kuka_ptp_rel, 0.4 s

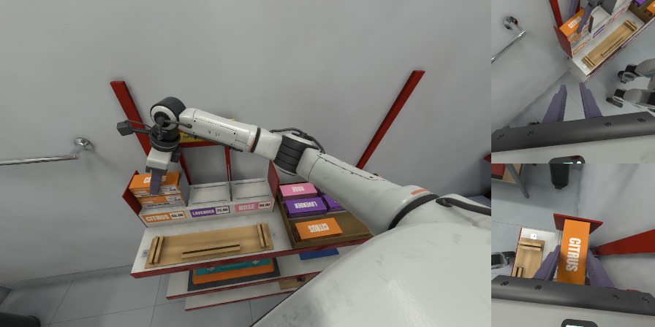R joints 73 12 -63 72 -110 80 -15, 591 29 173, 22 38 -90, 92 -38 6, 53. L joints 80 66 -43 103 -77 103 -15, 451 300 355, 24 -35 -91, -83 -56 0, 30. Torso joints 389. Base. Head -30 41. Camera 143 -42 566, 65 -37 -66, -50 -87 0

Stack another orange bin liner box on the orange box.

R: PTP_REL {A1 -0.38, A2 -0.05, A3 -0.21, A4 -0.32, A5 -0.16, A6 -0.52, A7 -0.33}
R: GRIP(76.0)
